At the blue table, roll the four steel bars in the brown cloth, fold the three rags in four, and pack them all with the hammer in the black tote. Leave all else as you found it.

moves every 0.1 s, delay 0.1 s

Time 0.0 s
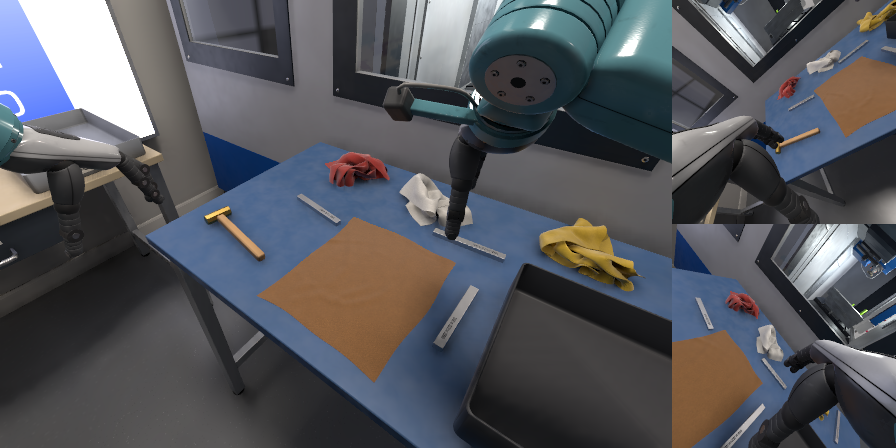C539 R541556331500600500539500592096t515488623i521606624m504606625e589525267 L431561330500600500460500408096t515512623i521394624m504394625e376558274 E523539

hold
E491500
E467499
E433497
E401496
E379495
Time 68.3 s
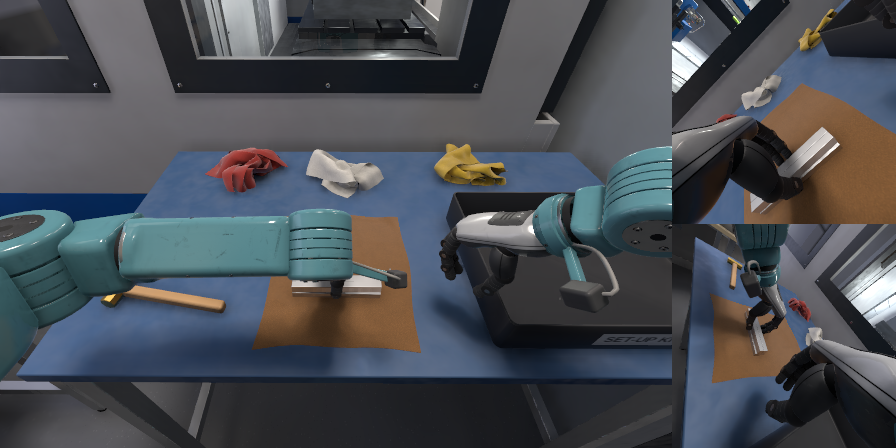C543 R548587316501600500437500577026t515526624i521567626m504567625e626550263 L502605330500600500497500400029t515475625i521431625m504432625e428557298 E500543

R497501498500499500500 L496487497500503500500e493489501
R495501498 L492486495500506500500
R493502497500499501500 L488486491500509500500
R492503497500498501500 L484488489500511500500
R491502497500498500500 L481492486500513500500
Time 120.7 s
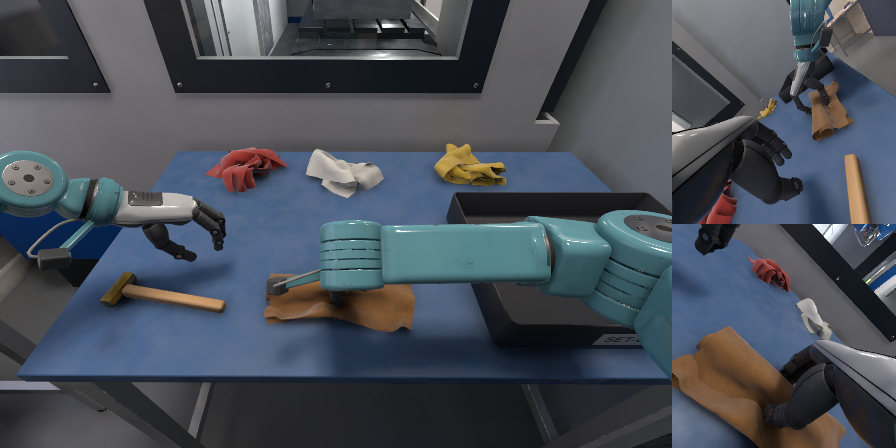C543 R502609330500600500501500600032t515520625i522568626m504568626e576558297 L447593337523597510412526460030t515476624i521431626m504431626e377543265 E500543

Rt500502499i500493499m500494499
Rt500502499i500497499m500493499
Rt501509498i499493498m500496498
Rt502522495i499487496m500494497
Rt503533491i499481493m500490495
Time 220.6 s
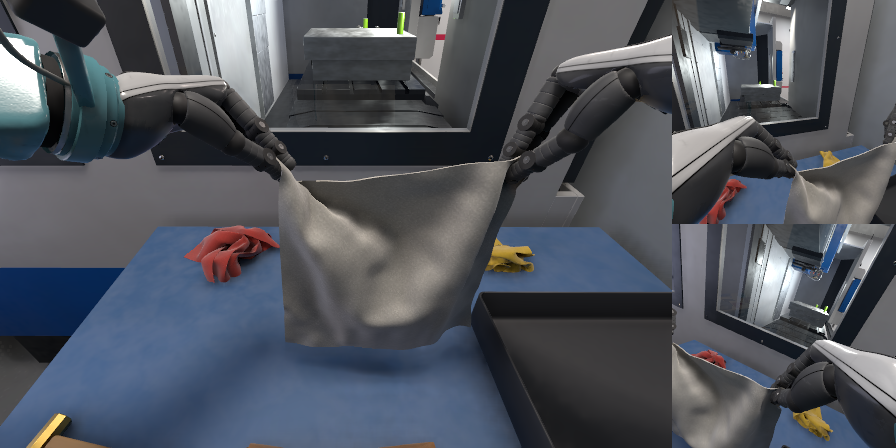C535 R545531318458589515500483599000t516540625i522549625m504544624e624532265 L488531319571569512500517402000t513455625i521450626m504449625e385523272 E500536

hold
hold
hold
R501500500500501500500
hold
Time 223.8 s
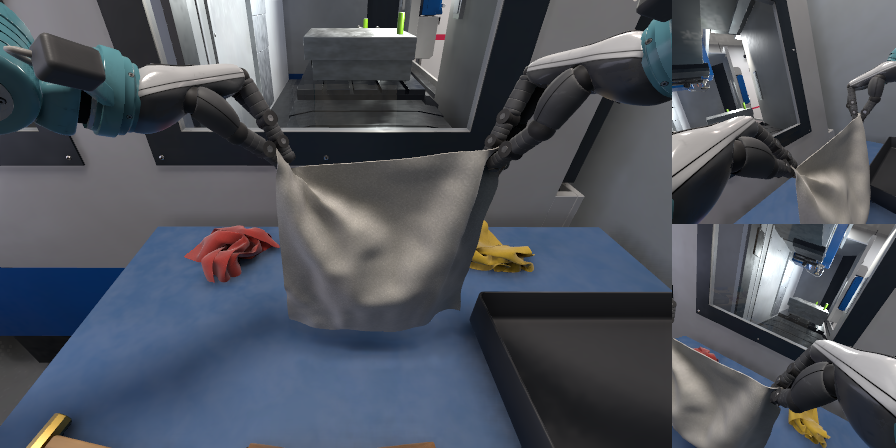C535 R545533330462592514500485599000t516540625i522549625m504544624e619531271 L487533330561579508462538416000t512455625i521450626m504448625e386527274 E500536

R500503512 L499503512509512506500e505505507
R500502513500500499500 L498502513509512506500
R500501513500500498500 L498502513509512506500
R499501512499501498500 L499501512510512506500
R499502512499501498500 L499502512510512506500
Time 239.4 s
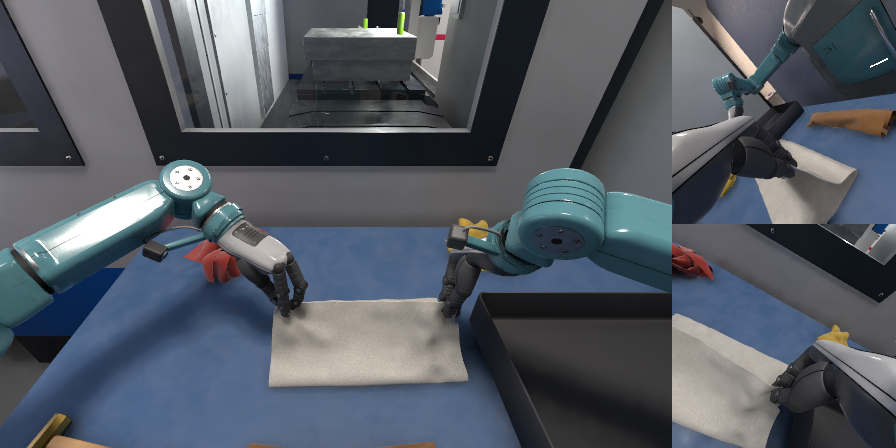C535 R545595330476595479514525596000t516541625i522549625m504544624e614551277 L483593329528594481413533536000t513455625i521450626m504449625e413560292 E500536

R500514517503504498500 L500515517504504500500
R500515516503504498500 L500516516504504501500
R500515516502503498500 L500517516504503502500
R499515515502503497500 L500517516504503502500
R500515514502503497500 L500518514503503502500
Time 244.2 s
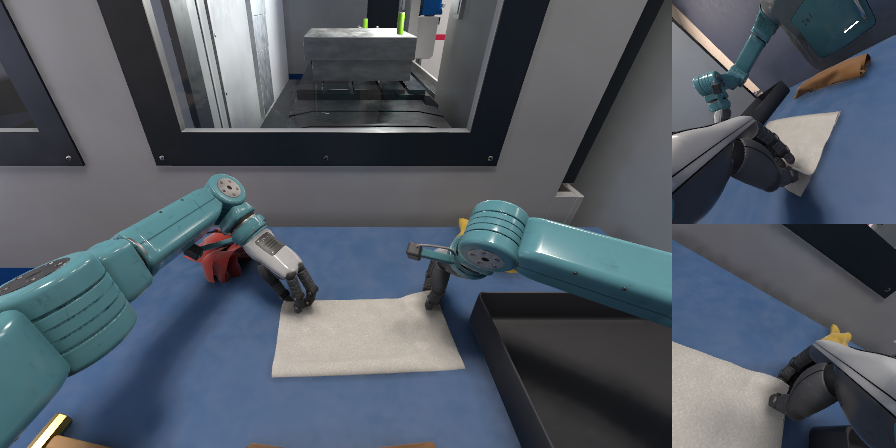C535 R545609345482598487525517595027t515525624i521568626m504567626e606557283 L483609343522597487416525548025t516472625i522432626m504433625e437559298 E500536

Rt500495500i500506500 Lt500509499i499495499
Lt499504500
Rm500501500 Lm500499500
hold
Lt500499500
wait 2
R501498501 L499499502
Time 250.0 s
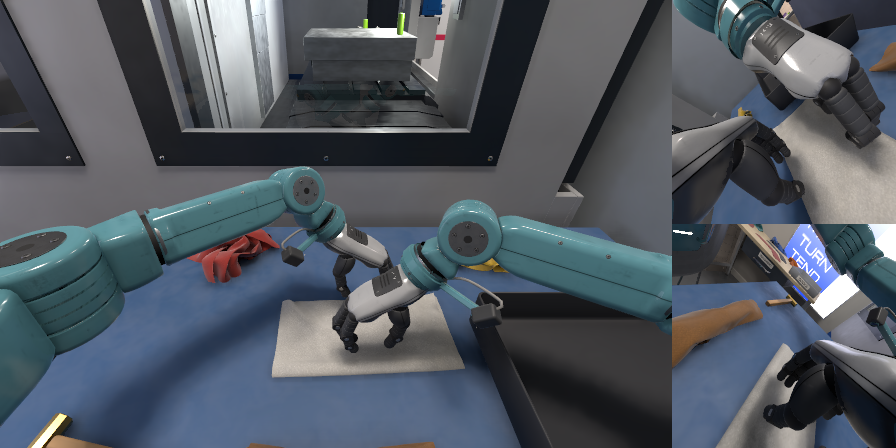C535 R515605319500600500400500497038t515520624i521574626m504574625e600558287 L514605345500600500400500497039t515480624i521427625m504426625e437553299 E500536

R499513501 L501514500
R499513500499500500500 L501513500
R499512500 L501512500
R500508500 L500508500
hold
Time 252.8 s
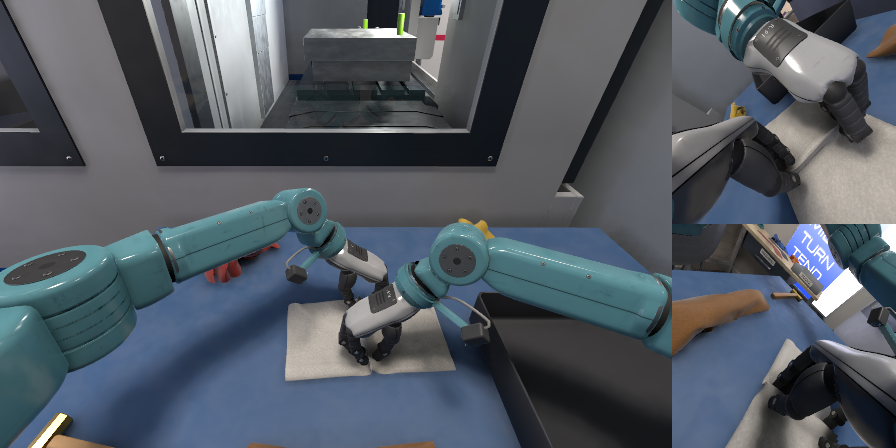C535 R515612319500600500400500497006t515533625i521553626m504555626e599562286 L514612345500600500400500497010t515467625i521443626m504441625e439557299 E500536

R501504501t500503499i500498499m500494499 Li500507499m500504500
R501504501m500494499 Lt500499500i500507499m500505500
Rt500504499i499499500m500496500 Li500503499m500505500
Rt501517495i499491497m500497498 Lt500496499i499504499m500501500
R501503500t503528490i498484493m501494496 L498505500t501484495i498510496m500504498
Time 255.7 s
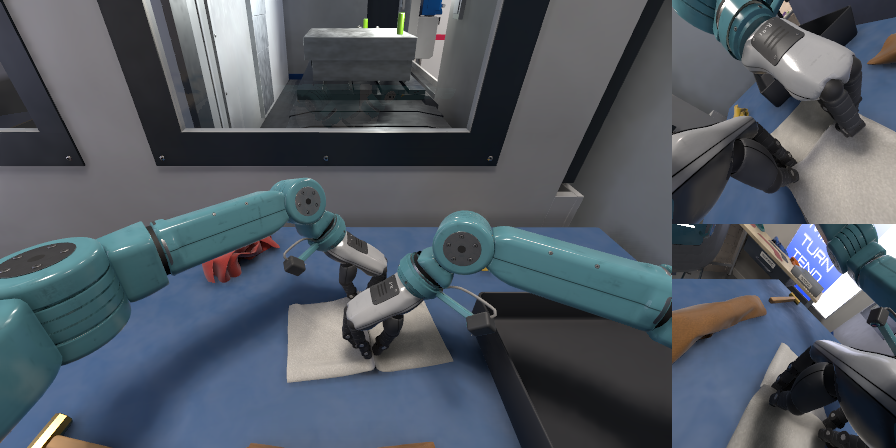C535 R515606319500600500400500496000t515537625i521550626m505553626e600559286 L514606345500600500400500497000t515463625i521450626m504448625e438554299 E500536

R500493500 L500493500
R500494500 L500495500
R500496500 L500496501
R500498500
hold
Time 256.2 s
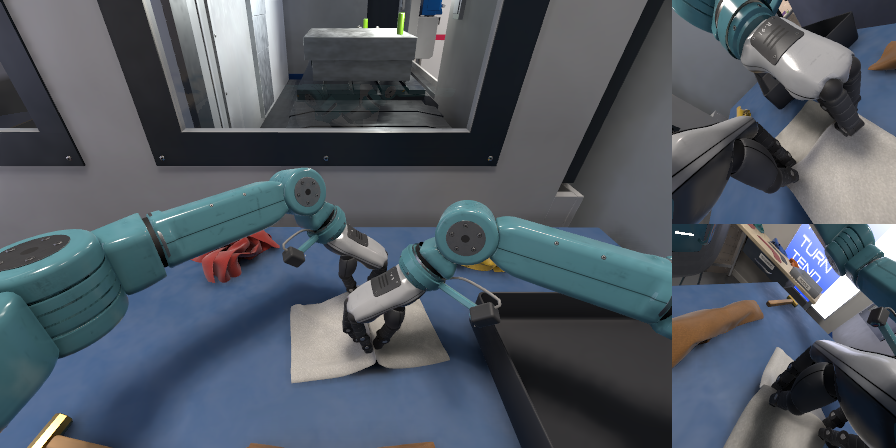C535 R515603319500600500400500496000t515537625i521550626m505553626e600558287 L513604345499600500400499497000t515463625i521450626m504448625e438553299 E500536

hold
hold
hold
hold
hold
hold
L500500500
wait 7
R500497500 L500497500
R500493499 L500493500
R499488499 L500488500
R499484500500501500500 L500484500
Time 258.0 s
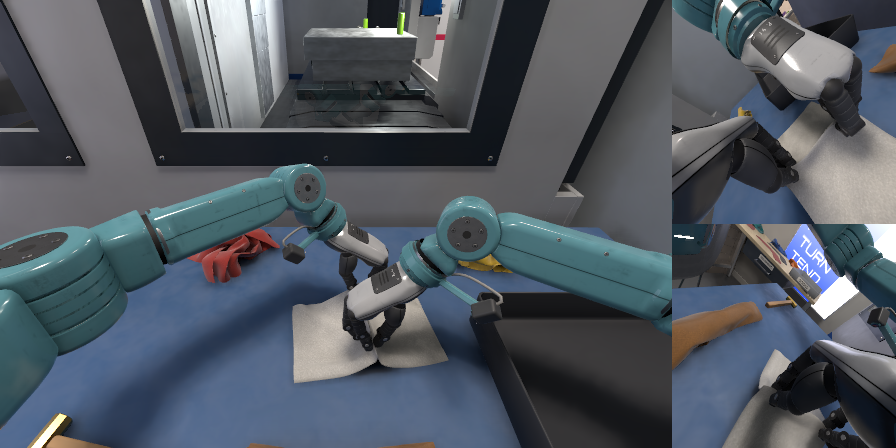C535 R515601319500600500400500496000t515537625i521550626m505553626e600557287 L514601345499600500400499497000t515463625i521450626m504448625e438551299 E500536

R499480500 L500479500500501499500
R499477499500501500500 L500476500
R498475500 L499475500
R497475500500501500500 L499475500500501500500e498484500
R497475500500501500500e499485503 L498476500
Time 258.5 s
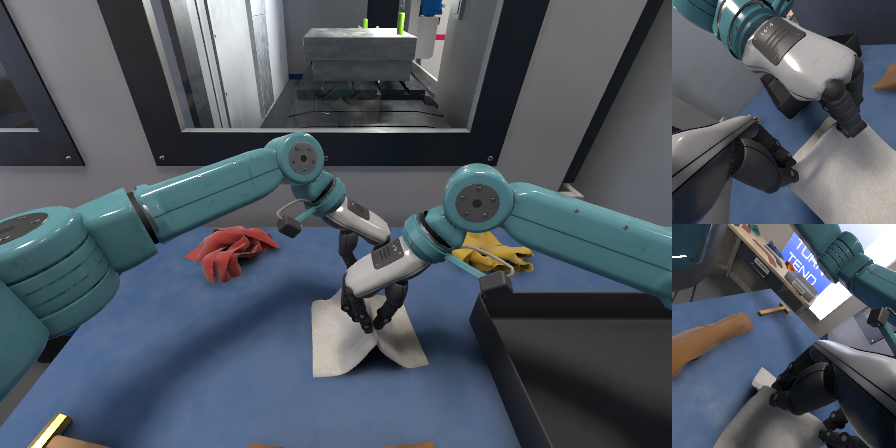C535 R514587319500600500400500498000t515537625i521550626m505553626e599551288 L513587345500600500400500498000t515463625i521450626m504448625e437545300 E500536

R496475500e497484504 L497476500500501500500
R494476499500501500500 L496475500
R493477500 L495476500500501500500
R494479500 L495479500
R495483500500501500500 L495483500500501500500
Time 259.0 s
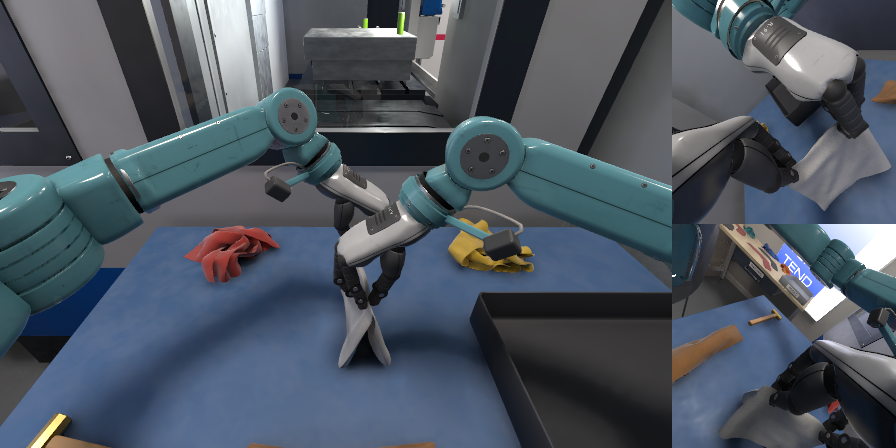C535 R511576319500600500400500500000t515537625i521550626m505553626e597544291 L511576345500600500400500500000t515463625i521450626m504448625e436539300 E500536

R496487500 L496487500
R497491500 L497492500
R498495500 L499496500
L500498500
hold
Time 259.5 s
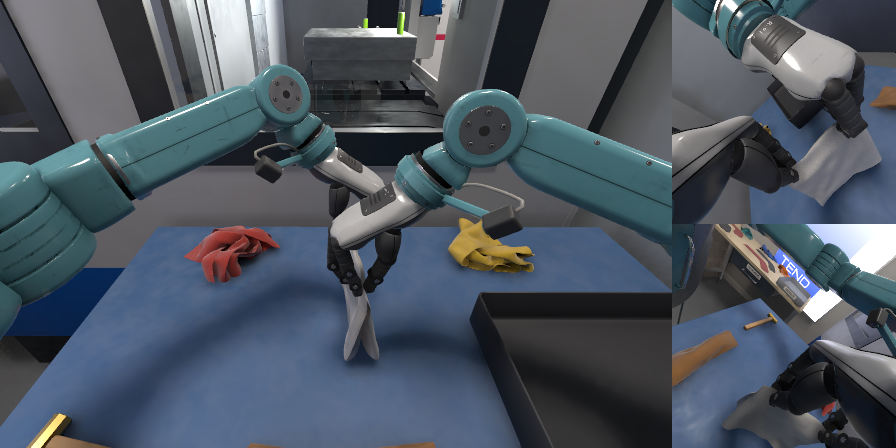C535 R510572319500600500400500500000t515537625i521551626m505553626e595542291 L510572345500600500400500500000t515463625i521450626m504448625e435537299 E500536

hold
hold
hold
hold
hold
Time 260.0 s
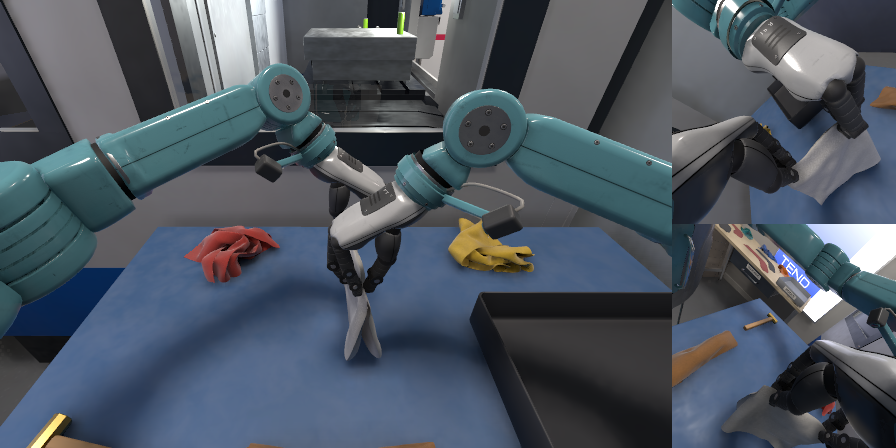C535 R510572319500600500400500500000t515537625i521551626m505553626e595542291 L510572345500600500400500500000t515463625i521450626m504448625e435537299 E500536

hold
hold
hold
hold
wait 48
R497502497 L496502497
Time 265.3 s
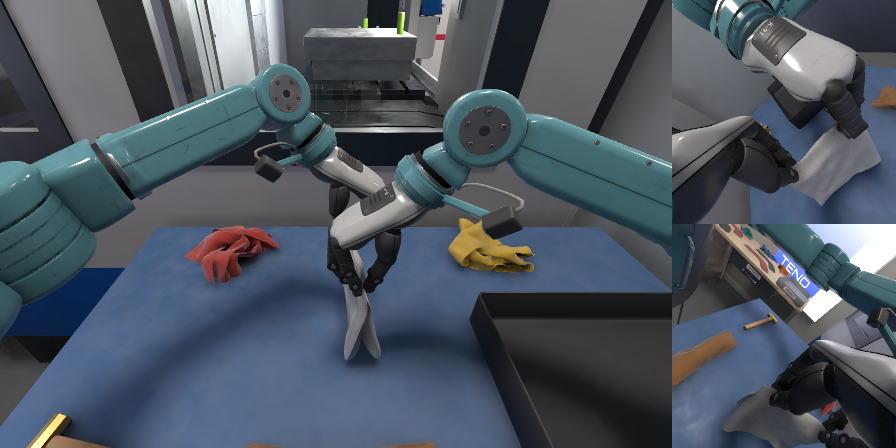C535 R510572319500600500400500500000t515537625i521551626m505553626e595542291 L510572345500600500400500500000t515463625i521450626m504448625e435537299 E500536

R493504493 L492504493
R487507489 L487507489
R484509487 L485509487
R485510486 L486510486
R489510487 L489510487e481503496
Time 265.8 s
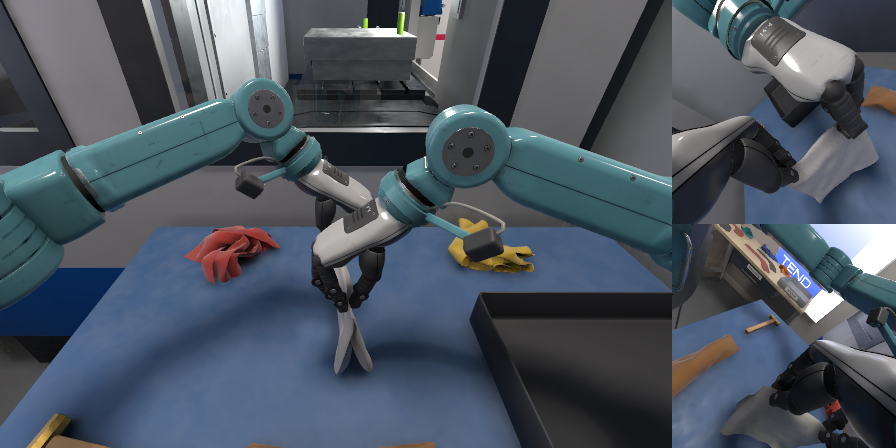C535 R504576314500600500400500500000t515537625i521551626m505553626e593544292 L504576339500600500400500500000t515463625i521450626m504448625e425540298 E500536

R497509490 L496509490
R505510493 L505509494
R514510497 L514510497
R520510499499500500500e517504491 L520511499
R523510500e520503489 L522511500
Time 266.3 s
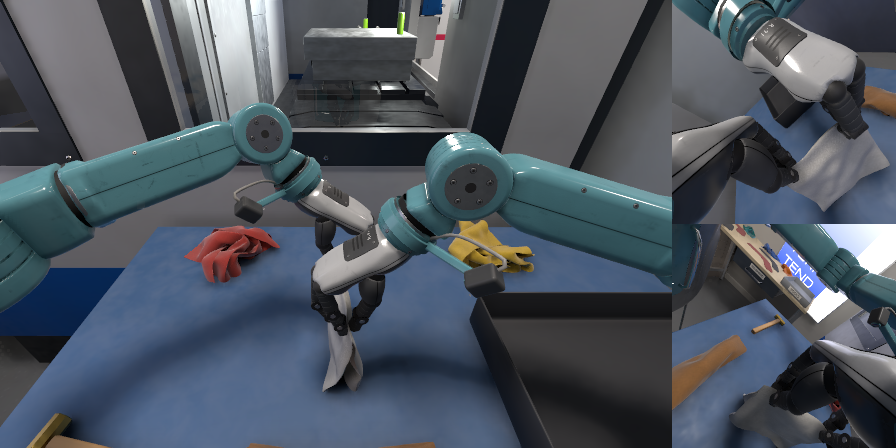C535 R507581310500600500400500500000t515537625i521551626m505553626e597546290 L507581336500600500400500500000t515463625i521450626m504448625e426541298 E500536

R523511500 L523511500
R522512500 L522511500
R521512500 L522512500
R520513500 L520513500
R519515500 L519515500
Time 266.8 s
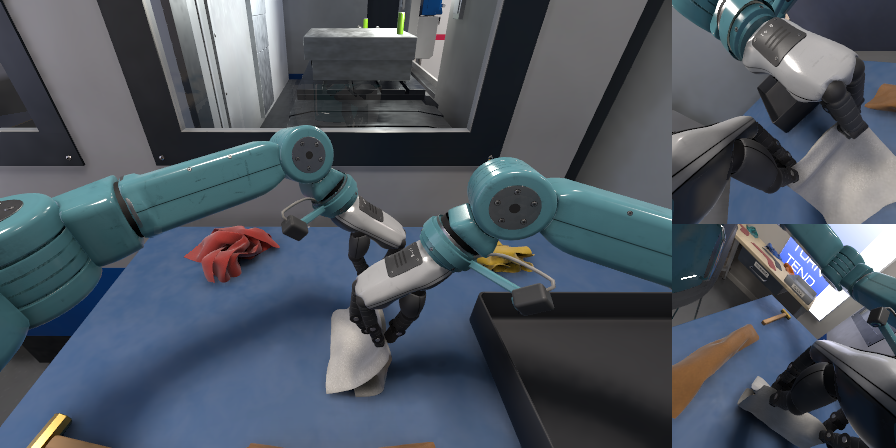C535 R519587310500600500400500500000t515537625i521551626m505553626e607550284 L519587336500600500400500500000t515463625i521450626m504448625e436545300 E500536

R519516500 L518516500
R519516500 L519517500
R518517500 L518516500e518505500
R518517500 L518516500e519504499
R518517500 L518517500
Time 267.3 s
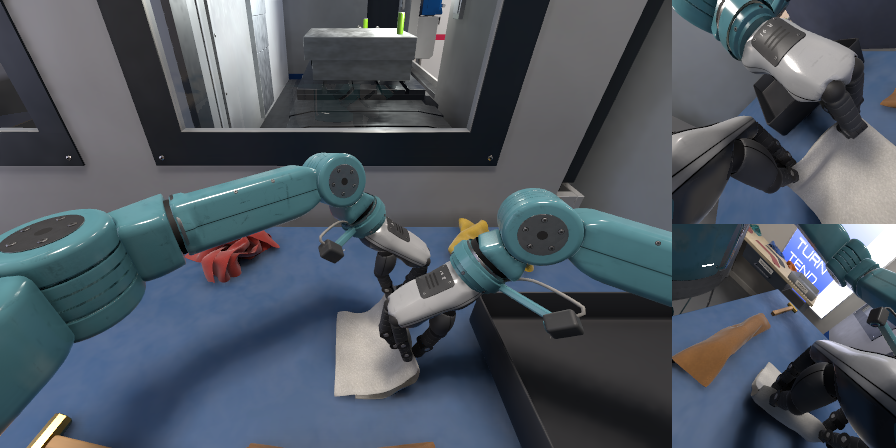C535 R529596310500600500400500500000t515537625i521551626m505553626e614554277 L529596336500600500400500500000t515463625i521450626m504448625e445548299 E500536

R517517500 L517518500
R517518501 L517518500
R517518500 L517518500
R517517500 L517517500
R517517500 L517516500
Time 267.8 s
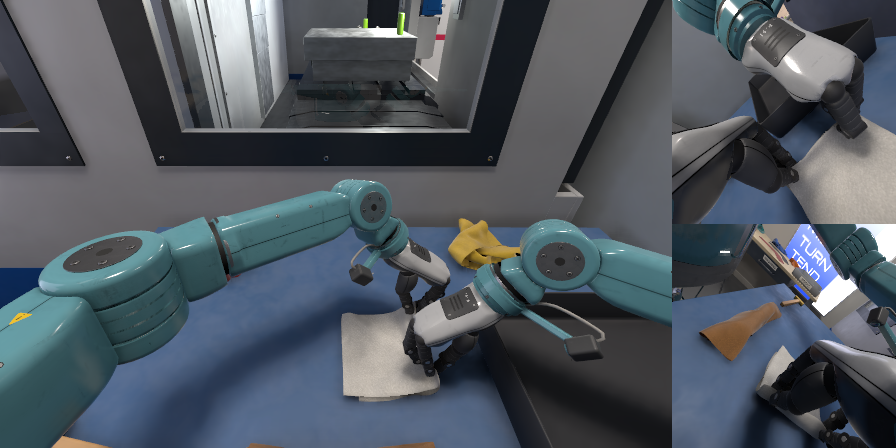C535 R538606310500600499400500500000t515537625i521551626m505553626e619557271 L538606336500600500400500500000t515463625i521450626m504448625e456553297 E500536

R514514500 L514514500
R511510500 L511510500
R505505500
L502501500
hold
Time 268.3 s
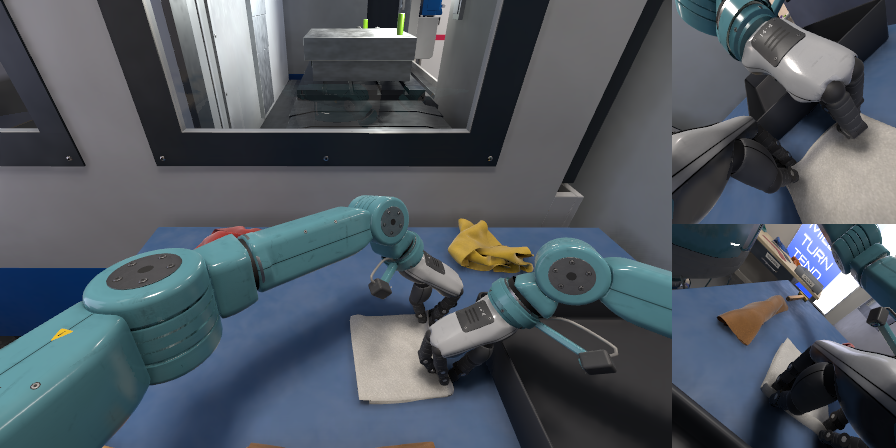C535 R542610310500600500400500500000t515537625i521551626m505553626e621558268 L543610336500600500400500500000t515463625i521450626m504448625e462556296 E500536

L500501500
Rt504532485 Li498521490
Rt503522491i498489495m499496496 Lt502479492i499512495m500502498
Rt501501497i500507499m499509499 Lt501499498i500494500m500490500
Rt500486499i500517500m499513499 Lt500513500i500481500m500482501
Rt501483500i501520500m500514500 Lt500516500i499480499m500483500
Rt500484501i500516500m500512500 Lt499516501i500483499
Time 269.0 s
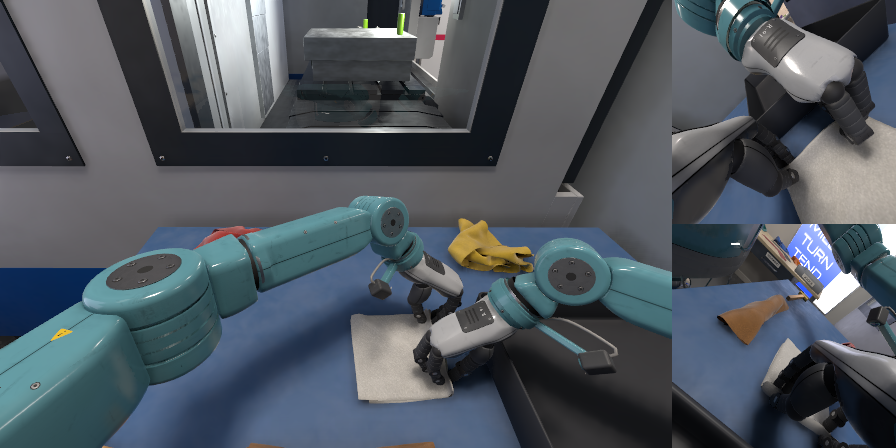C535 R542610310500600499400500500022t515528624i521565626m504565625e621558268 L542610336500600500400500500024t515472624i521435626m504432625e462556296 E500536

Rt500494500i500507499 Lt500507500i500493499m500496500
Rt500499500i500501500m500503500 Lt500501500i500499500
hold
hold
R502494500 L500494500
R503488501500501500500 L499488500
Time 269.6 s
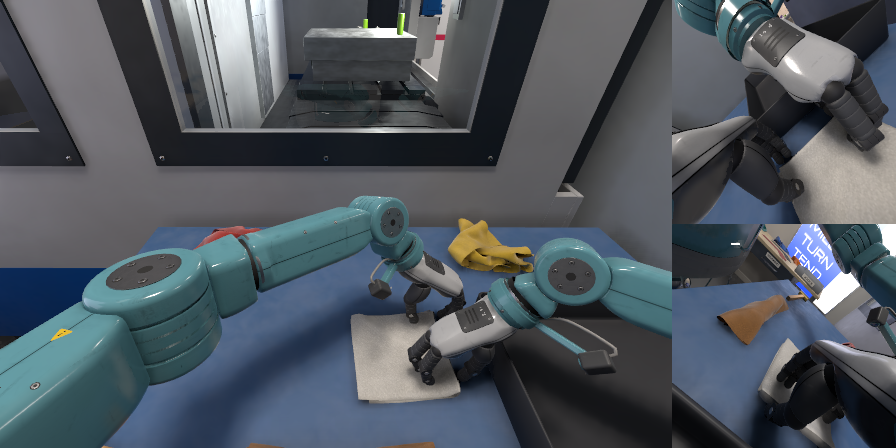C535 R542610310500600499400500500034t515522624i521571625m504572625e621558268 L542610336500600500400500500035t515478624i521429625m504428625e462555296 E500536

R504481502501502500500 L496481501
R505476503500503500500 L492476501
R507471504500505500500e505485498 L487470500e482482507
R508468506500506500500e506484497 L482468499e476481507
R510469508499508501500e505486496 L476468499499499499500e469484507
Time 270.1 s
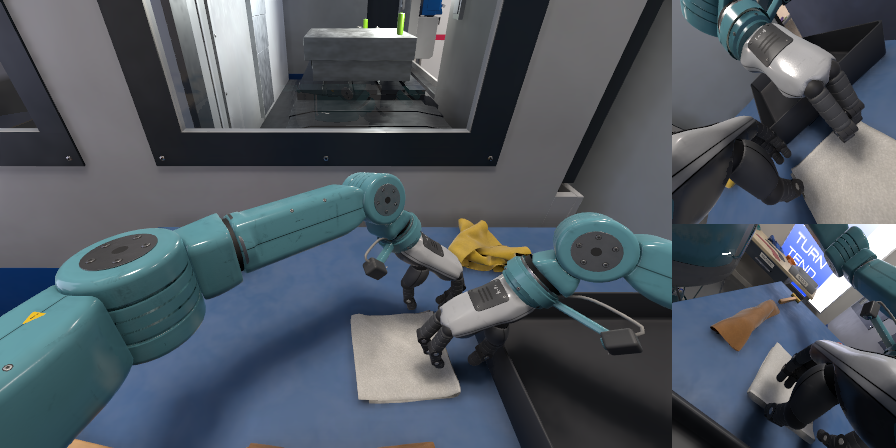C535 R545598312500600500400500506034t515522624i521571625m504572625e623552266 L538597336500600500400500500034t515478624i521429625m504428625e454548298 E500536

R512472511499510501500 L471470498499498498500e463487505
R514477513499512500500 L467473498500497497500e458489502
R515479514498513500500 L464475497500497496500e455491499
R517481515498514501500 L463478496500496496500
R518483516498515501500 L462480496500496496500
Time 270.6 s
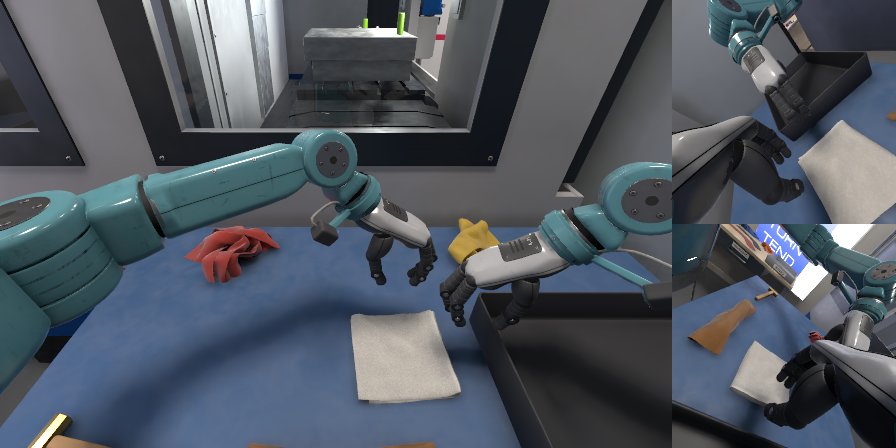C535 R552584318499600498404499526034t515522624i521571625m504572625e625547264 L522582335505600501400506495034t515478624i521429625m504428625e432542299 E500536

R519483517498515501500 L462479496500496496500
R518483516498515501500 L461479496499496496500
R518483516498515501500 L461480496499496496500
R518484516498514500500 L462480496500496496500e464494486
R516486514499512500500 L467482497500497497500
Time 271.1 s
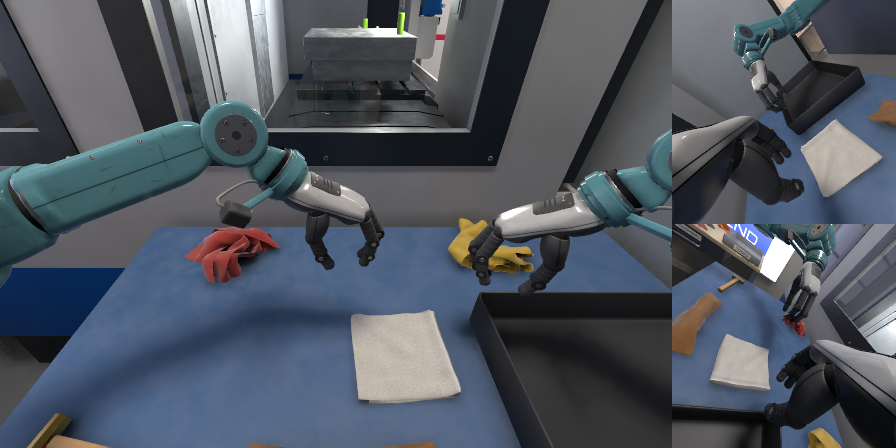C535 R562575327496600495415499552034t515522624i521571625m504572625e626543263 L502571333513599502402513488034t515478624i521429625m504428625e410540293 E500536

R513488511499511500500 L473485497500497498500
R510491508499508500500 L480489498499498498500
R506494506499506500500 L486492499
R503497504 L492497500500499499500
hold
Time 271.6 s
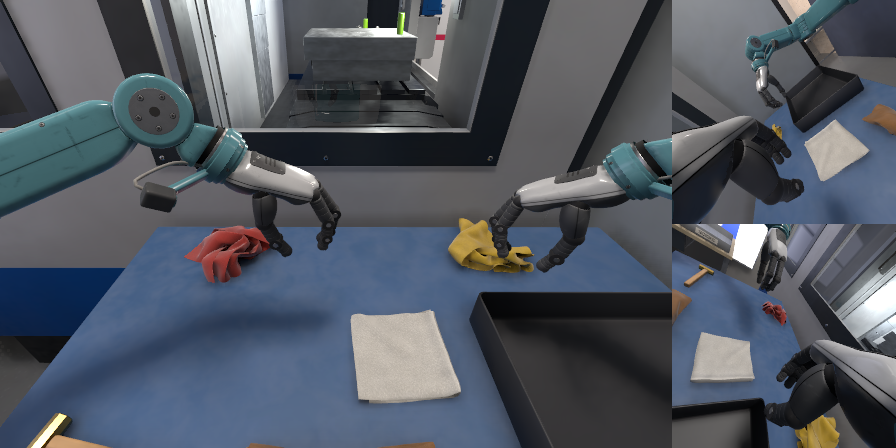C535 R567570331494600493424500565034t515522624i521571625m504572625e626542263 L490565332517599502403517484034t515478624i521429625m504428625e402540289 E500536

L500500500500500500500
hold
R501500500t500503500i500497500m500498500
R504501504501501500500i500498500m500499500
R508502508502502499500t501511498i500493498m500497499
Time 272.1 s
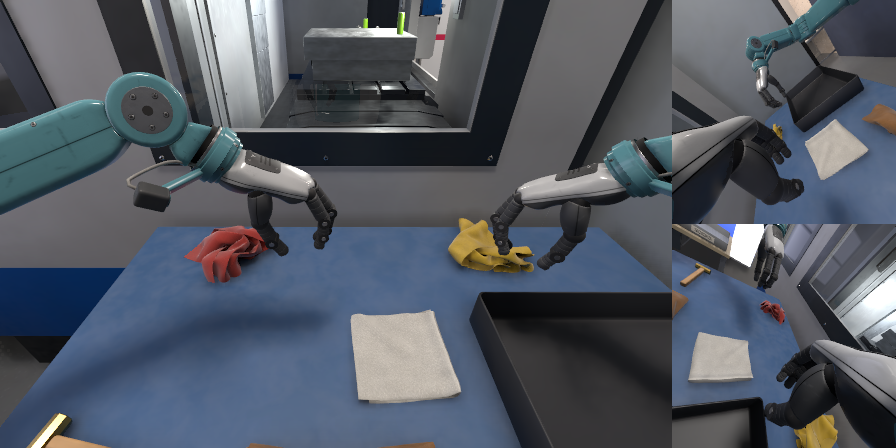C535 R568570332495600494424500565032t515524624i521570626m504571625e626542263 L490565332517598503403517484034t515478624i521429625m504428625e402540289 E500536

R513503514504502498500t500502500i500498500m500497500
R517504519505503497500t500506499i500495499m500498500
R522505524506504496500t499497501i500501501
R525506528507505496500t500502500i500499500
R527507530507505496500t500497501i500502501m500499501
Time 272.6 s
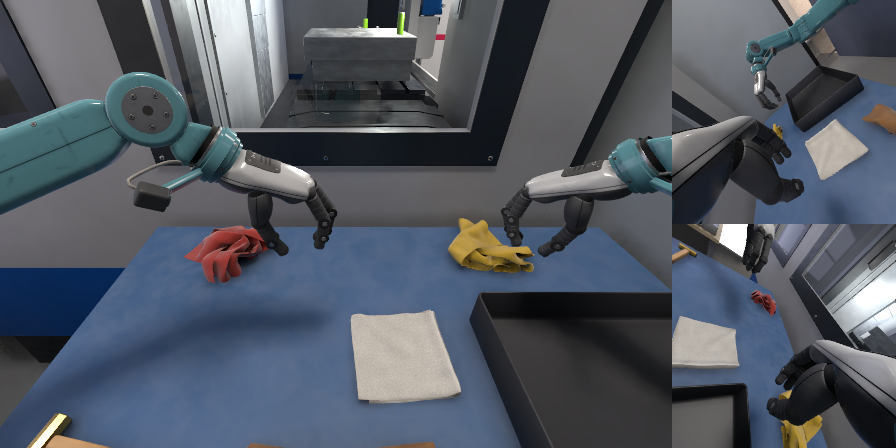C535 R577572341499600502428498569023t515529624i521566625m504568625e626543264 L490565332517598503403517484034t515478624i521429625m504428625e402540289 E500536

R527509530507505495500m500499500
R526512528507505495500m500499500e497501504
R525514527507505495500
R524517526507506495500
R523522526507506495500
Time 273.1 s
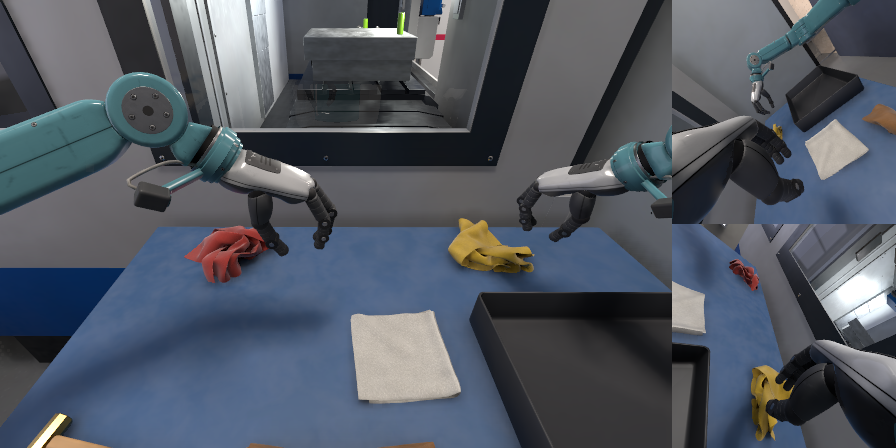C535 R591578357508599514434495575025t515527624i521567626m504567625e623544267 L490565332517598503403517484034t515478624i521429625m504428625e402540289 E500536

R522525525507506495500
R521526523506505495500
R518523520505505495500
R515520516505504496500
R511515512504503497500
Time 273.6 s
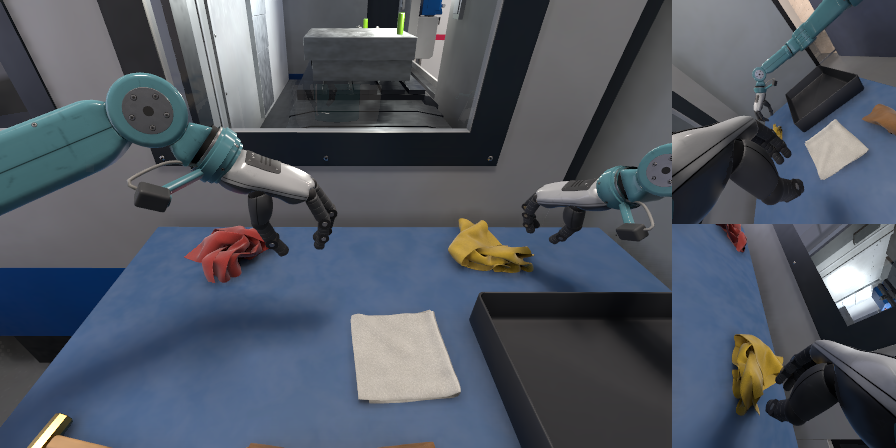C535 R602590369518596522441492580025t515527624i521567626m504567625e620549271 L490565332517598503403517484034t515478624i521429625m504428625e402540289 E500536

R508510509503502498500
R504505505
hold
hold
hold
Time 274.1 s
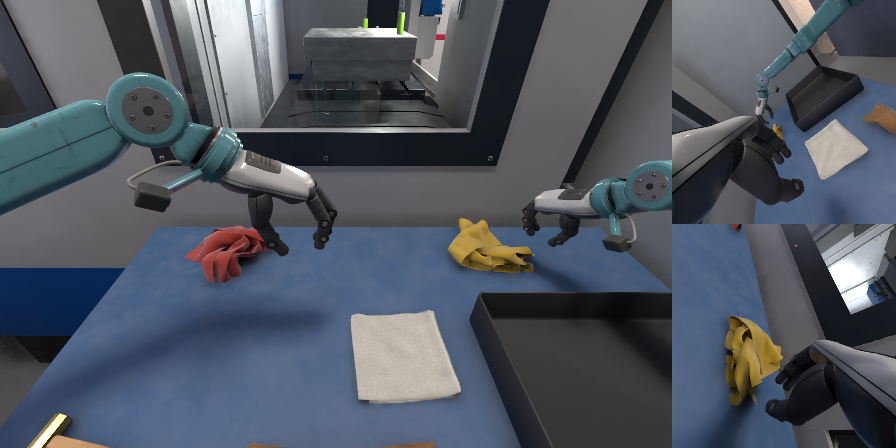C535 R605594373521595525443491582025t515527624i521567626m504567625e619551272 L490565332517598503403517484034t515478624i521429625m504428625e402540289 E500536

R504505502500502504500t500502500i500498500
R507510504500503507500t500506499i500495499m500499500
R508513505500503509500t500502500i500498500m500498500
R508513505499503509500t500503499i500497499m500499500
R509512506500504509500t500506499i500496499m500498500
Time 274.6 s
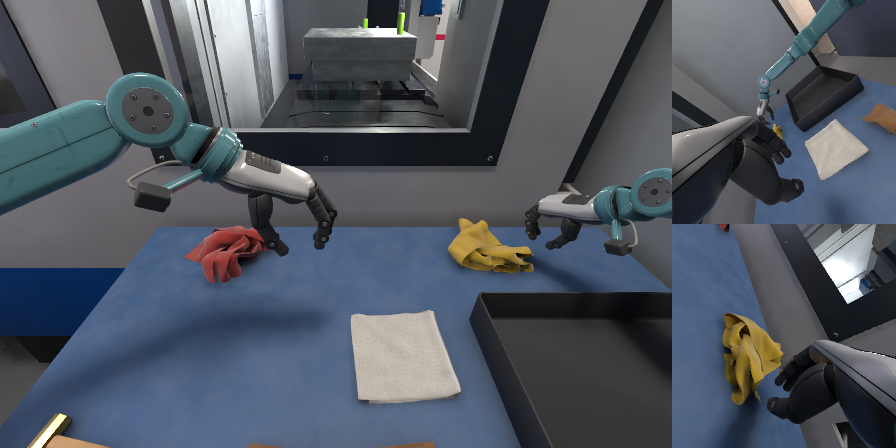C535 R608599374510597524448485584019t515530624i521564625m504566625e618554273 L490565332517598503403517484034t515478624i521429625m504428625e402540289 E500536

R509512505500504508500t500499500i500501500
R507513505500503508500
R506514504500502506500i500503501
R503514504500501503500
R501514502500501501500
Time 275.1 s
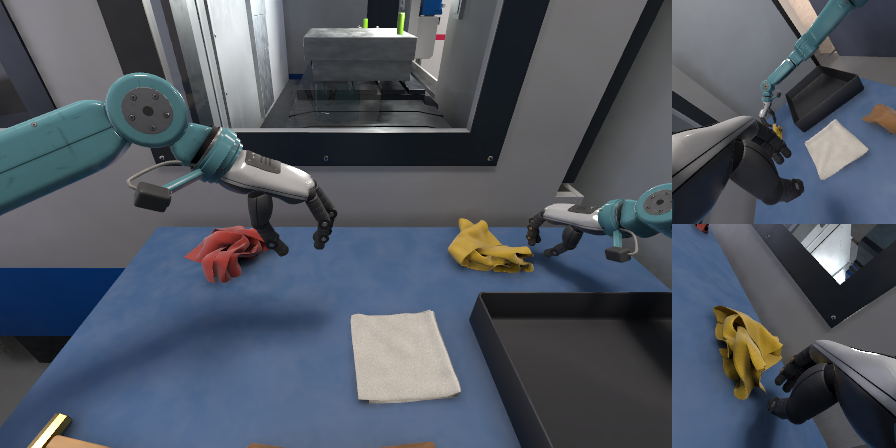C535 R611606377500597523454479586020t515530624i521565626m504565625e613558276 L490565332517598503403517484034t515478624i521429625m504428625e402540289 E500536

R497513501
R495510500
R491507497
R489503495e508498493
R492500496
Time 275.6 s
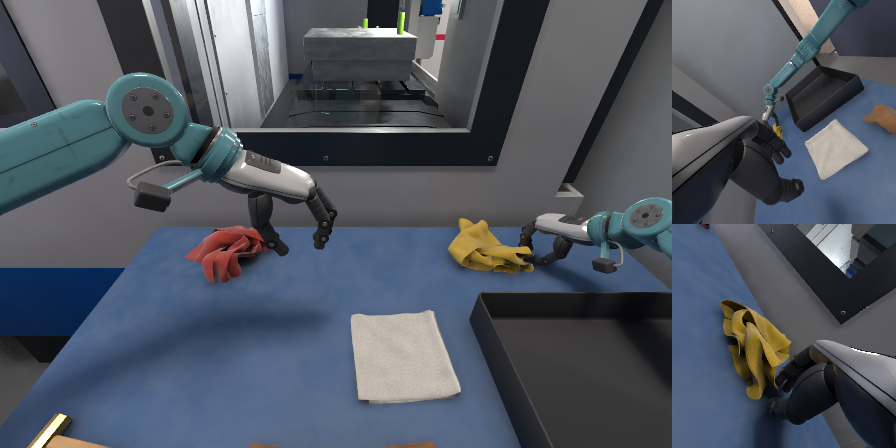C535 R607610376500597523455479587020t515530624i521565626m504565625e614560275 L490565332517598503403517484034t515478624i521429625m504428625e402540289 E500536

hold
hold
hold
Rt500504500i500494500m500495500
hold
R499499499t500504500i500494499m500495500
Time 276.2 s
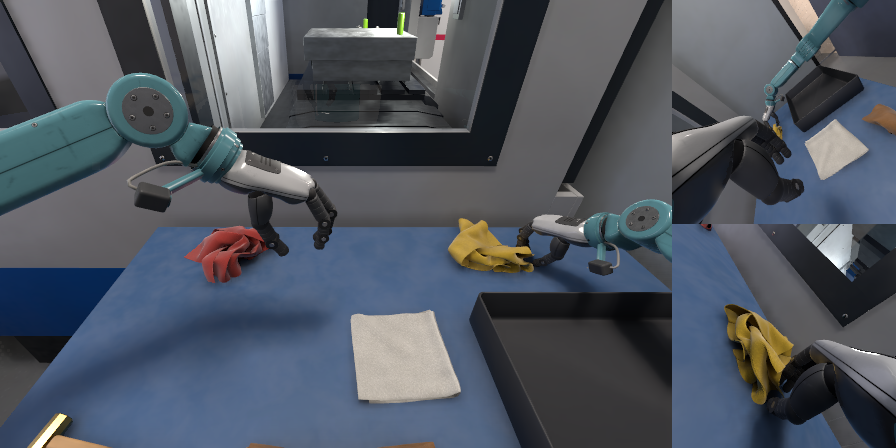C535 R607610376500597523455479587016t515531624i521562626m504562625e615560274 L490565332517598503403517484034t515478624i521429625m504428625e402540289 E500536

R498499499t500504500i500494499m500495500
Ri500495500m500495500
Rt500503500m500495500
Rt500504500i500496500m500495500
Ri500495500m500495500
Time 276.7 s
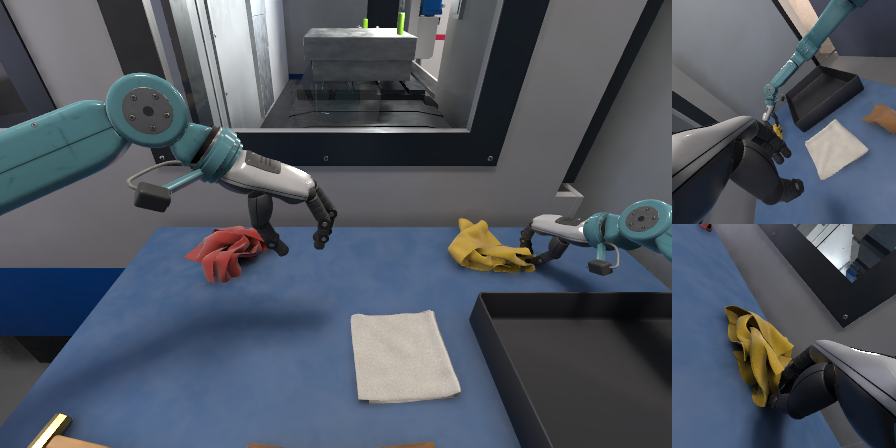C535 R607610375500597523455479587003t516536624i521554626m504555625e615559274 L490565332517598503403517484034t515478624i521429625m504428625e402540289 E500536

Rt500504500i500495499m500495500
Rt500505500i500494499m500494500
hold
Rt500510497i499492498m501496498
Rt502522491i498483493m501492495
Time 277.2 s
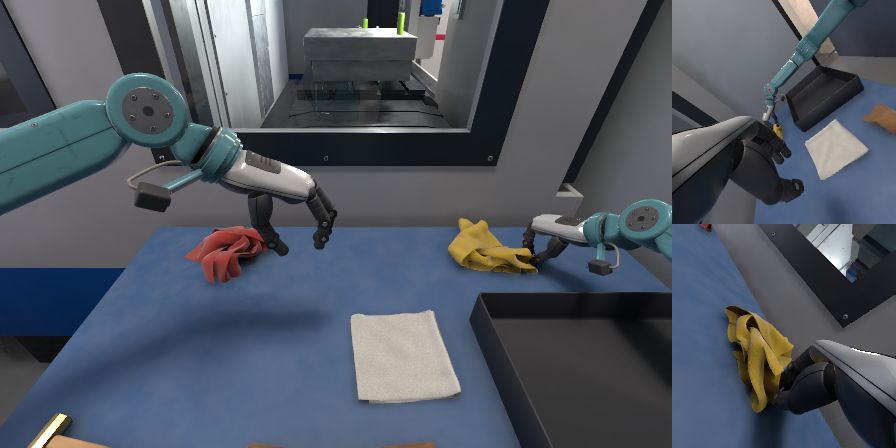C535 R607610375500597523455479587000t516537626i522552626m504550627e615559274 L490565332517598503403517484034t515478624i521429625m504428625e402540289 E500536

Rt503532485i497477489m501488493
Rt504535484i498478489
R500501501499499500500
R500500500t505533485
R500499500
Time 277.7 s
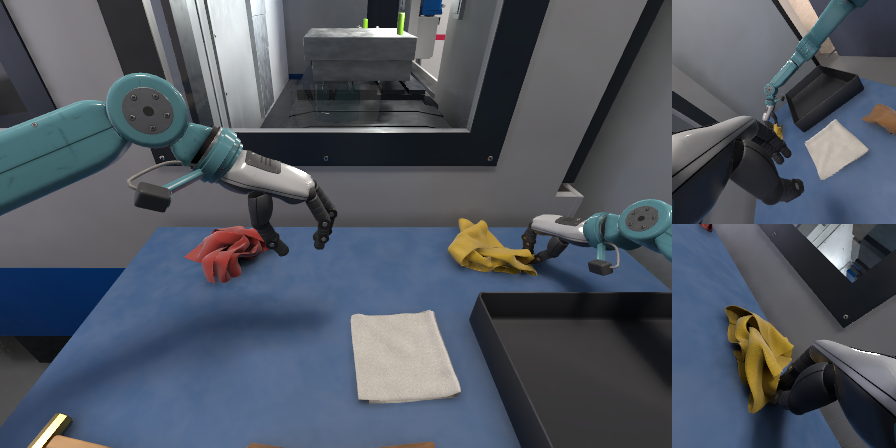C535 R607610376500597523454480586000t513539625i521546624m508550627e615559275 L490565332517598503403517484034t515478624i521429625m504428625e402540289 E500536

Ri497483491
hold
R500499500
R500496500
R500491500
R500486500
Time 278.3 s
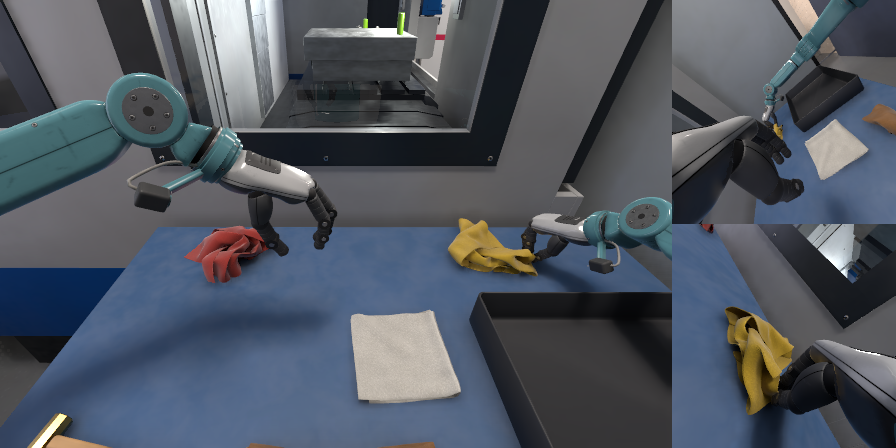C535 R606609375500597523454480586000t513539625i521546624m508550627e615558274 L490565332517598503403517484034t515478624i521429625m504428625e402540289 E500536

R500482500501501500500
R499478500
R497475499500501500500
R496474499500501501500
R495474499500502501500
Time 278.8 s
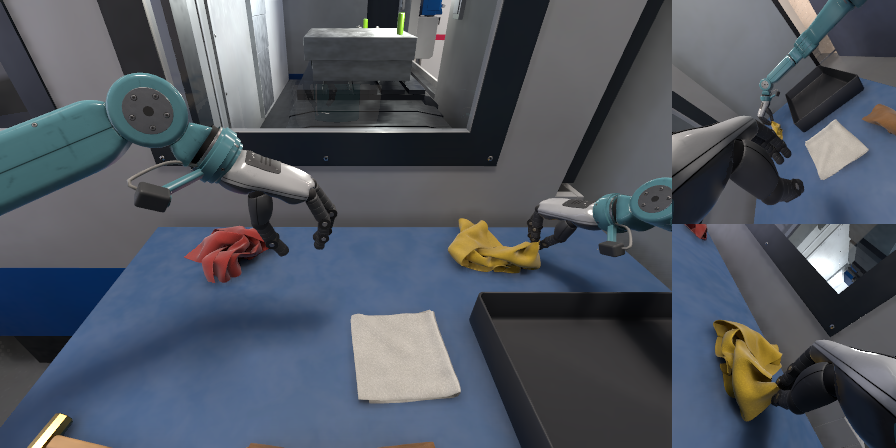C535 R606598375500597523455479587000t513539625i521546624m508550627e618554273 L490565332517598503403517484034t515478624i521429625m504428625e402540289 E500536

R493474500500502500500
R493476500500502500500
R493480499500502500500
R494483499500502500500
R495488500
